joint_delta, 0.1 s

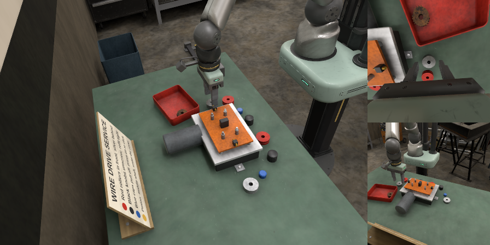R joints 6 29 23 112 -16 42 26, 498 101 43, 0 0 -100, 0 -100 0, 53. Torso joints 505. Camera 727 765 648, -13 -69 -71, -95 30 -12

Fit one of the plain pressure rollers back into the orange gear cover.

R497518496504486479511500
